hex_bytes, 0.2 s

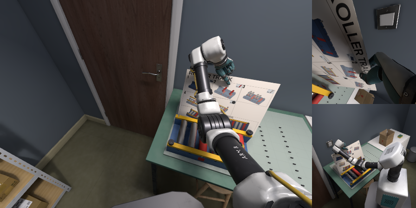R 357 386 541, 57 74 -37, 32 22 92, 0, tips 15 37 124, 22 49 125, 5 51 124, -10 40 61, -21 40 55. Base. Camera 653, 0 71 71, 100 0 0

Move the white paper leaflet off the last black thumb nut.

7EA7097E07EF7F67ECFFF80781C7F57F77E37EB8008008008017FF7EC7FC7FE7EF800800800
